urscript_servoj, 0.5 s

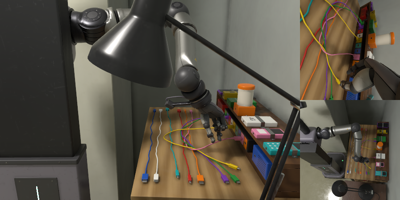R joints 133 75 -96 109 -51 67 12, -131 -539 78, -41 -18 -89, 68 -72 -17, 13, tips 13 21 104, 13 57 105, 6 37 62, -9 34 55. Torso joints 829. Base. Camera -808 -350 392, 96 1 -28, 0 -100 -1
servoj([2.3246, 1.3013, -1.6758, 1.9041, -0.8852, 1.1637, 0.2051])
rq_move(215)
set_thumb([0.013, 0.021, 0.104])
set_index([0.013, 0.057, 0.105])
set_middle([0.006, 0.037, 0.062])
set_ring([-0.009, 0.034, 0.055])
set_torso([0.829])
set_base([0.000, 0.000, 0.0000])

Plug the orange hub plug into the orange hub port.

servoj([2.3621, 1.3672, -1.5526, 2.0302, -0.1747, 0.9290, 0.1511])
rq_move(217)
set_index([0.013, 0.056, 0.105])
set_middle([0.005, 0.036, 0.062])
set_base([0.000, 0.000, -0.0003])
